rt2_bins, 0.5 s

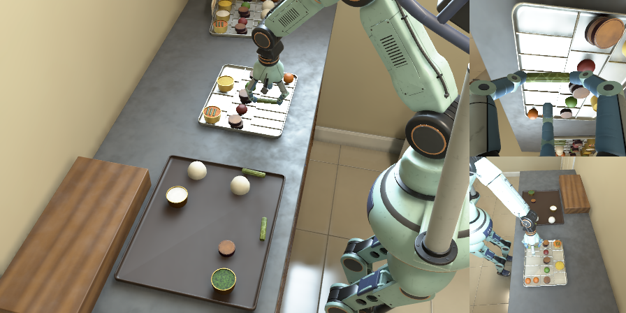R 466 -180 87, 3 -15 -99, 96 -25 7, 66, tips 0 -43 146, 36 22 146, -32 19 146. Base. Camera 55 933 1067, 29 -62 -73, -91 -42 -1

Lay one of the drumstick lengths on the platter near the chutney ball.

0 123 115 105 127 127 114 165 128 128 128 128 128 128 128 128 128 128 128 128
